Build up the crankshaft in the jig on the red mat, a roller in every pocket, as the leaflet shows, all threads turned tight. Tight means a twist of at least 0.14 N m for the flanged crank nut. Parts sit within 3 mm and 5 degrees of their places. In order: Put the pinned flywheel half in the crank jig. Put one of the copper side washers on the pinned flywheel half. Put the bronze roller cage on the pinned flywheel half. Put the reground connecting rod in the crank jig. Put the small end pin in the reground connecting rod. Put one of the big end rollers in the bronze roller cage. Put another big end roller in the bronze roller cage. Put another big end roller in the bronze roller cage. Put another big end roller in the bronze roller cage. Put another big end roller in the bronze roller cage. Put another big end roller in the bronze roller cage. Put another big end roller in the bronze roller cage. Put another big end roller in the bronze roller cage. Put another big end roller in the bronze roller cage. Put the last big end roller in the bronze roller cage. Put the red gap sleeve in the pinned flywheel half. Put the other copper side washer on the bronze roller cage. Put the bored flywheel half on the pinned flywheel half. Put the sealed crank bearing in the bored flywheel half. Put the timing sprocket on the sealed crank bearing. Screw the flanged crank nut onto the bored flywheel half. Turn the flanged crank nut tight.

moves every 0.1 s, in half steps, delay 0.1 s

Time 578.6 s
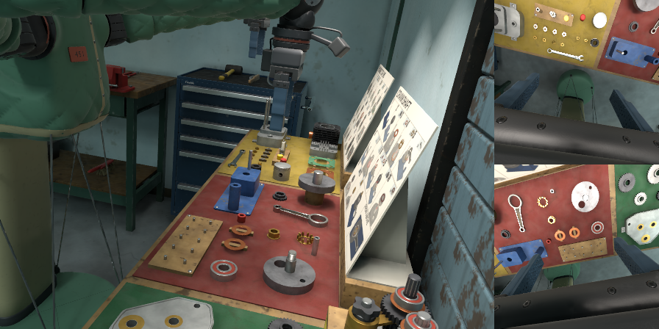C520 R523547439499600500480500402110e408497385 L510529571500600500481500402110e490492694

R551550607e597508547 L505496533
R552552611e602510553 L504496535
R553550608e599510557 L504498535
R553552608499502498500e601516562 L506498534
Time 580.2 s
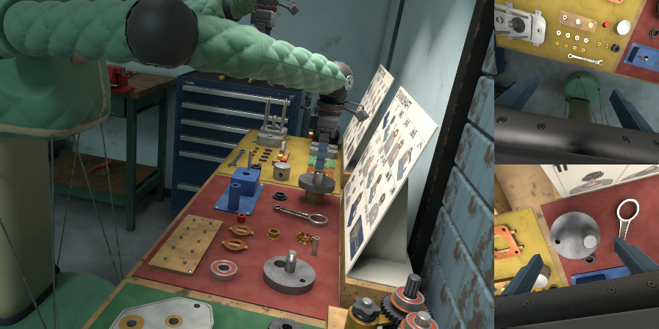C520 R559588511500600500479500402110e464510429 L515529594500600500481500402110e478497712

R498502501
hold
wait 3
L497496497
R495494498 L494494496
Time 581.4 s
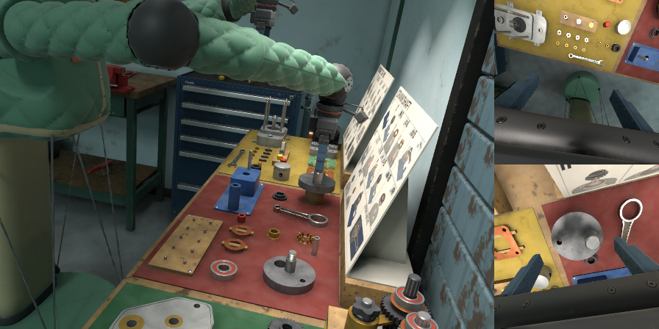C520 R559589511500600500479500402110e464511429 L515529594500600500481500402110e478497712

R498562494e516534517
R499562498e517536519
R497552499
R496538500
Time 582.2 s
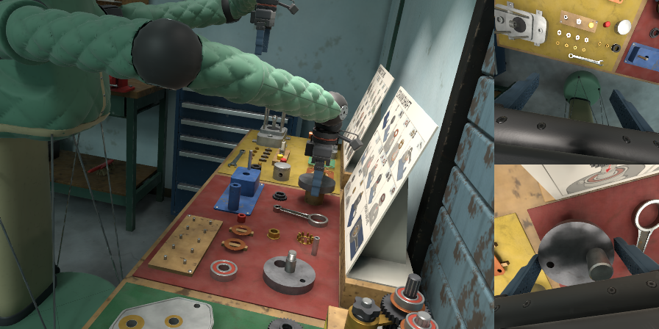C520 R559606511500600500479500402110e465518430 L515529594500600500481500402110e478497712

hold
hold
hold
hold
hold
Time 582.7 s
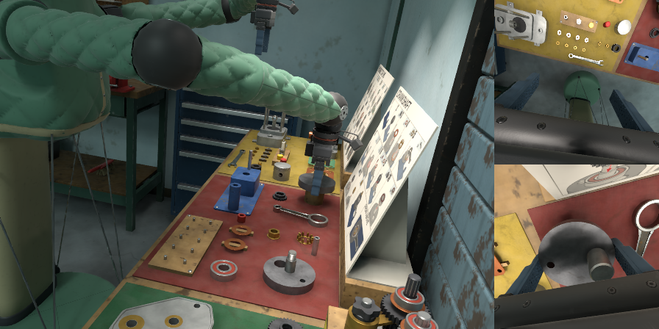C520 R559606511500600500479500402100e466518430 L515529594500600500481500402110e478497712

R497494497
R497480497
R497460499
R497430499
R494408500
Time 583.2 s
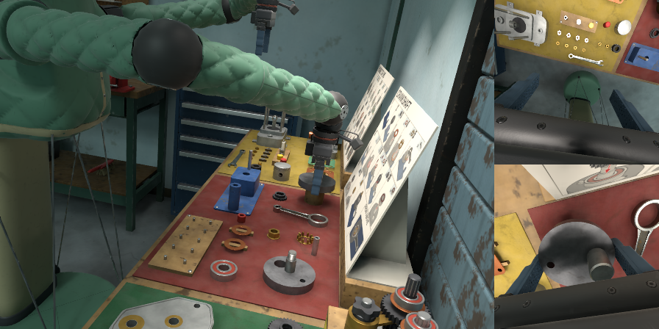C520 R559605511499600500479500402100e465517430 L515529594500600500481500402110e478497712

R481408501
R466420506
R443434508e489472489
R425450512e481476480
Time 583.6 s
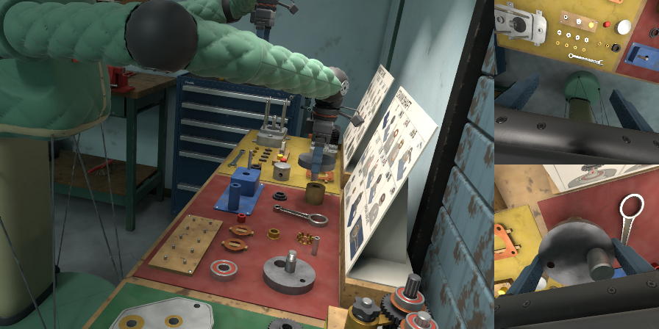C520 R554588512500600500479500402100e461508426 L515529594500600500481500402110e478497712

R413468514e480484478
R407482515e479496476
R405490515e479500476
R405496515e479502476
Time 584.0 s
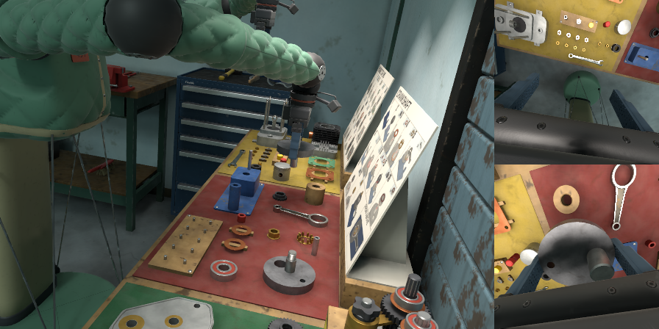C520 R537584515500600500479500402100e455504418 L515529594500600500481500402110e478497712

R407498515e484502483
R413500514e488506486
R425502513e492508490
R437506511e495510493
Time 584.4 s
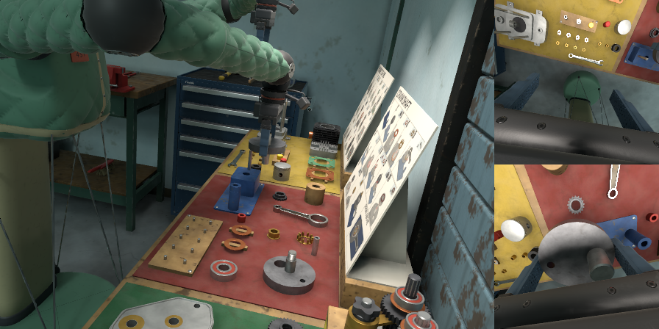C520 R518585518500600500479500402100e450504413 L515529594500600500481500402110e478497712

R457508507e499510498
R473506503e503510501
R487502499e507512506
R493494499e508506508
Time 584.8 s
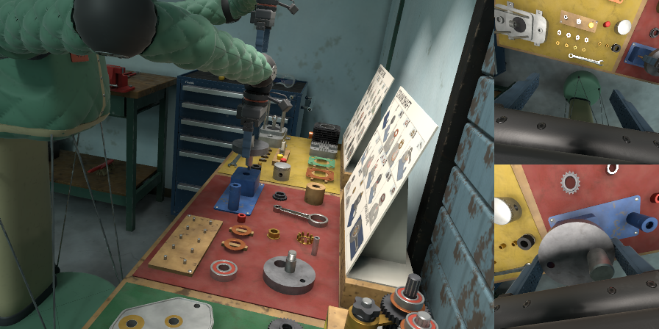C520 R511588519500600500479500402100e449505412 L515529594500600500481500402110e478497712

Re508506508
hold
hold
R497494499499500503500
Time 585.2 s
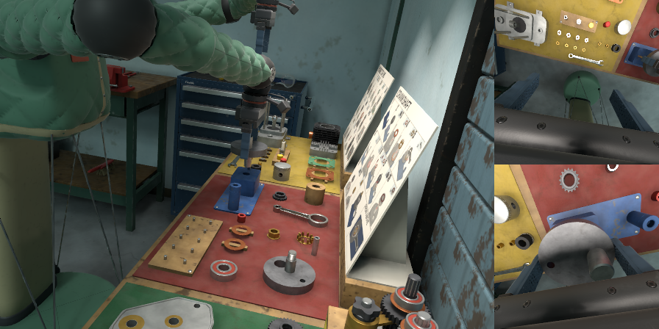C520 R511589519500600500479500402100e449505412 L515529594500600500481500402110e478497712

R499496498
R499500498
R499500498
R497502499
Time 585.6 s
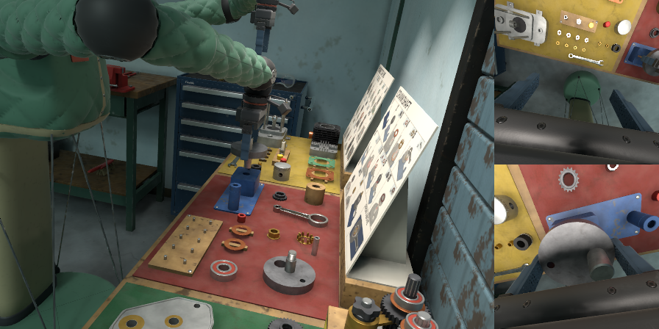C520 R511591519498600500479499402100e450506413 L515529594500600500481500402110e478497712

R497500499
R497502499
R497500499 L497496499
R497500499
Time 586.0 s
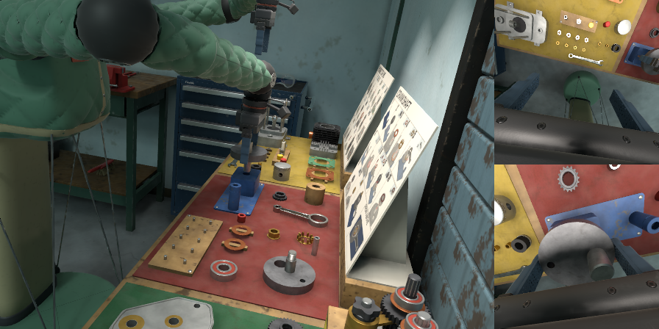C520 R511593519498600500479499402100e450508413 L515529594500600500481500402110e478497712

R497500499
R497502499e511510511
R497502499e511510511
R497500499e507508506
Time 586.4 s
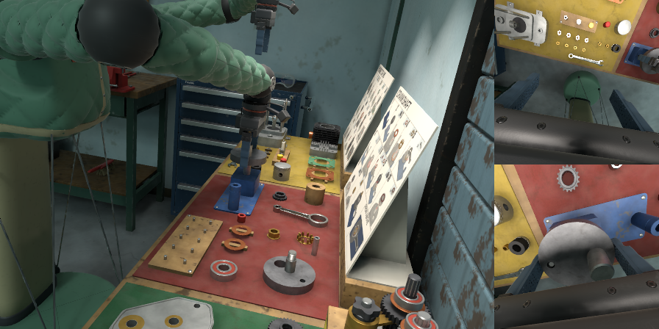C520 R511595519498600499479499402100e450509413 L515529594500600500481500402110e478497712

R497504499500500500500e507508506
R497500499e507508506
R497500499e510512509
R497500499e510514509
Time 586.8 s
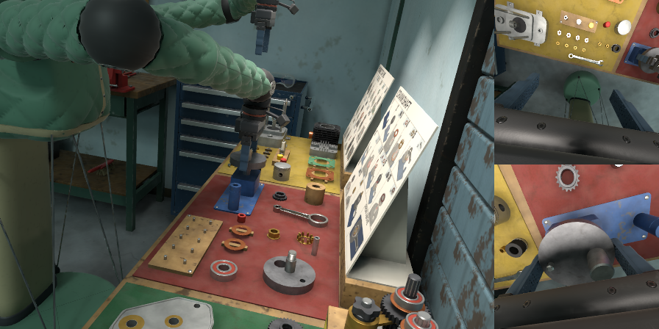C520 R511598519498600499479499402100e451510413 L515529594500600500481500402110e478497712

R497502499e507508506
R497502499e508508508
R497500499e507510506
R497498499e507508506
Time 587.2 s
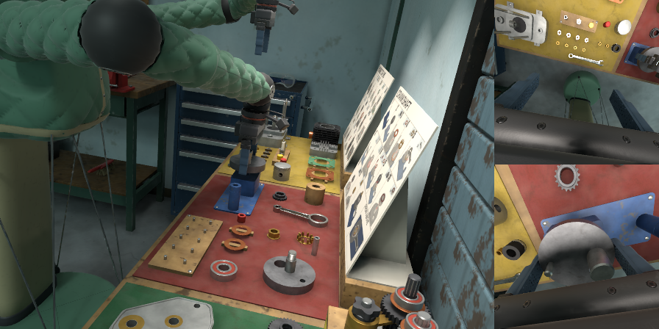C520 R511600519498600499479499402100e451511413 L515529594500600500481500402110e478497712

R497502499e507508506
R497502499e507510506
R497500499e507510506
R497500499e507512506 Le508500492
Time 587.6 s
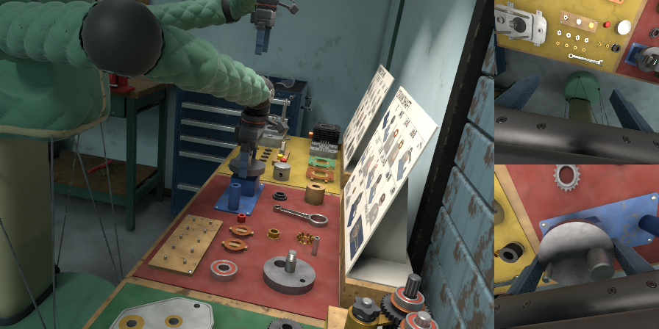C520 R511602519498600499479499402100e451512414 L515529594500600500481500402110e478498712

R497502499e510514509
R497502499e507508506
R497502499e508508508
R497496499e508510508
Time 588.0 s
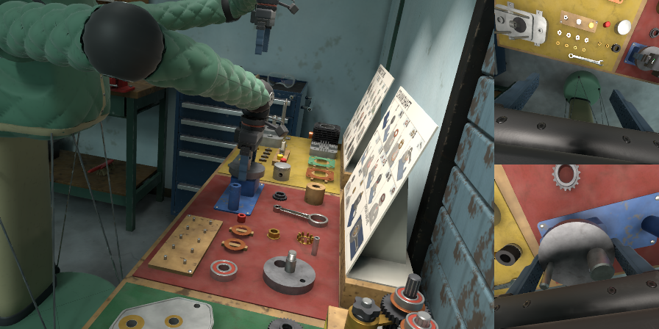C520 R511605519498600499479499402100e452513414 L515529594500600500481500402110e478497712

R497490499e508510508 L497496499
Re504506505
hold
L497496497
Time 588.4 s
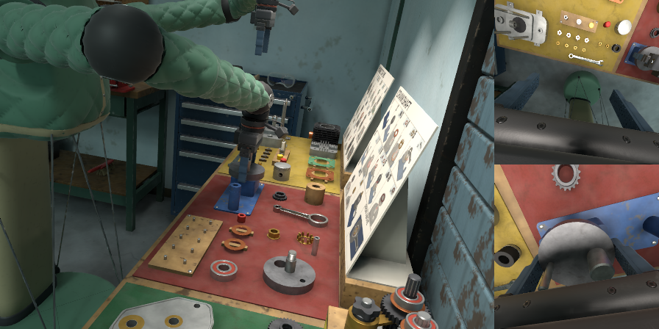C520 R511605519498600499479499402100e452514414 L515530594500600500481500402110e478498712

hold
hold
R497498499500500500510
hold
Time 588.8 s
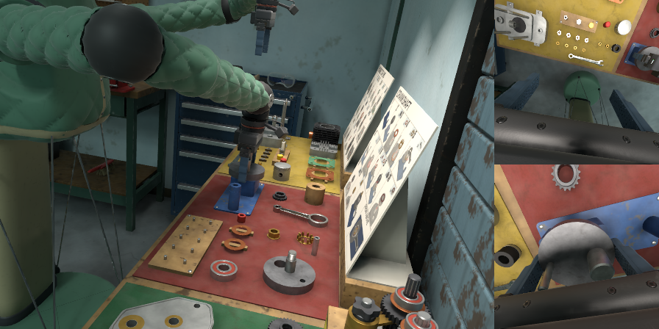C520 R511605519498600500479499402100e452514414 L515530594500600500481500402110e478498712

hold
hold
R497496499
R497472499
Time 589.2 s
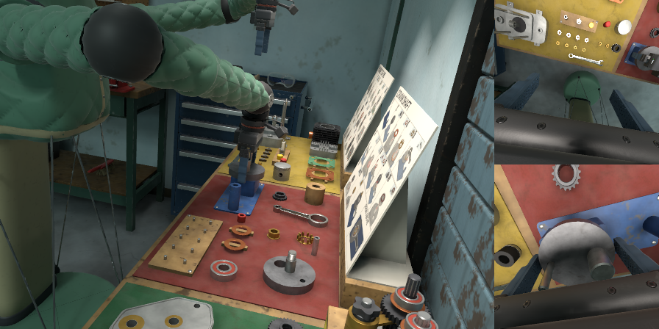C520 R511605519498600499479499402110e452514414 L515530594500600500481500402110e478498712

R497444497
R497414493500502500500e492462497
R496400484500504500500e486454493
R496398469500510500500e472456479
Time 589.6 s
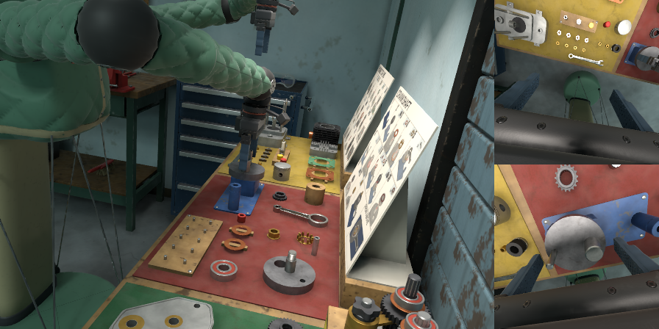C520 R511590518498600500477499403110e449506412 L515529594500600500481500402110e478497712

R494420453500514500460e465472473
R493448431500516500460e454486461
R492478417500516500460e449502456
R489512401500520500470e443520450
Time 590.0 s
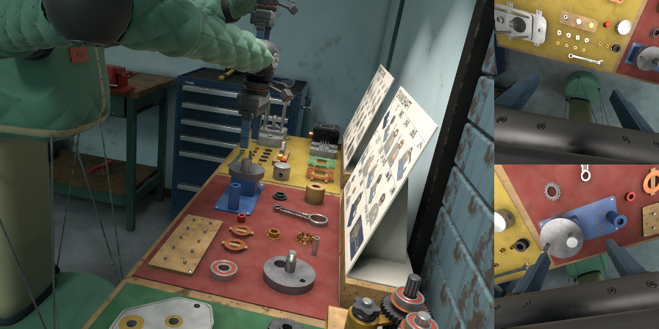C520 R510579505498600500467499406070e438501403 L515530594500600500481500402110e478497712

R490532392500524500500e437528446
R488546388499526498500e436532449
R488550388499526498500e438536454
R488552388499526498500e440534460
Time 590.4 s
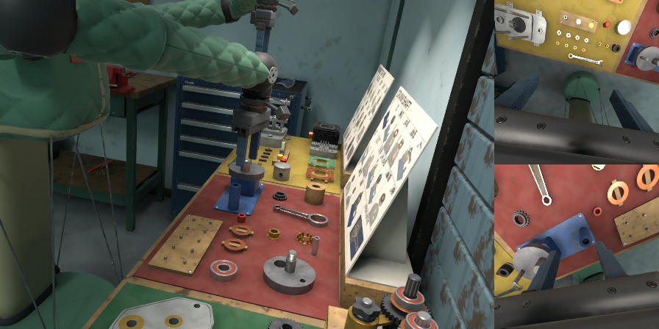C520 R508588482499600500451500413057e424507392 L515530593500600500481500402110e478498712

R488554388500526500500
R491550394499526498500
R490552392499526498500
R490548402499520498500e459524480
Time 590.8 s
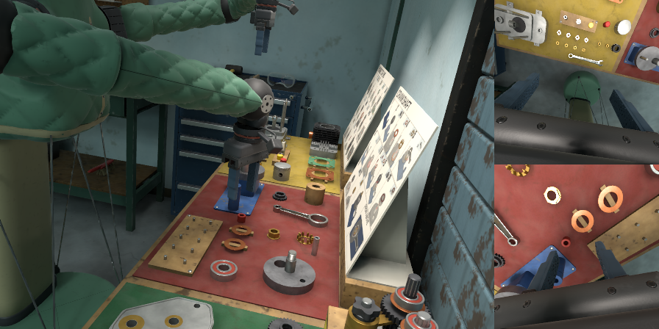C520 R507599460500600501436500424057e410514384 L515529593500600500481500402110e478498712

R491544415500518500500
R493536436500514500500
R494534448499510498500
R497526467497506499500
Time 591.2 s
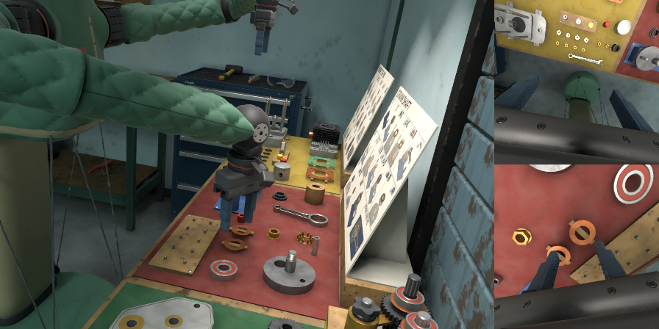C520 R506608444500600501428501431057e402517380 L515529593500600500481500402110e478498712

R498520484
R498510494
hold
hold
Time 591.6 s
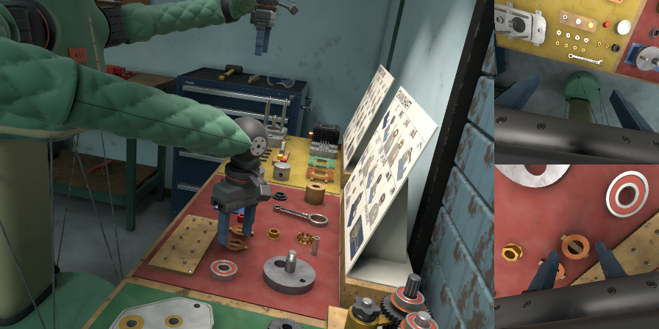C520 R506611442500600500427500432057e401519380 L515529593500600500481500402110e478498712

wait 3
R500496504
hold
R500496504
hold
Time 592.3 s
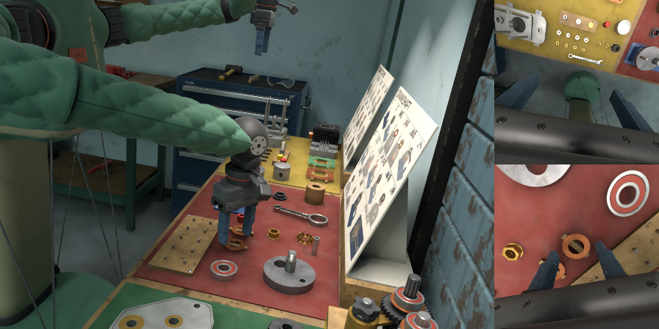C520 R506611442500600500427500432057e401519380 L515529593500600500481500402110e478498712

hold
R498506501
R498514501
R498518501
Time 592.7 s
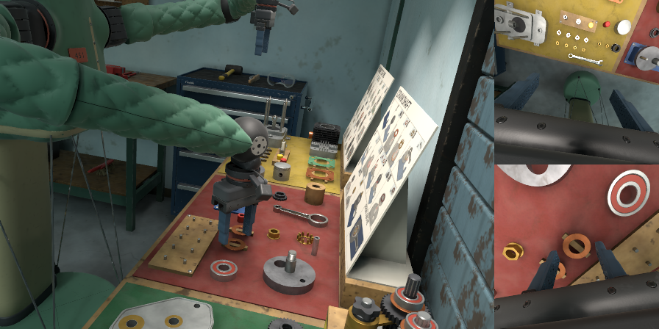C520 R506612442500600500427500432057e402519380 L515529593500600500481500402110e478498712

R501512502
R499506503
R499500503500502500482
hold
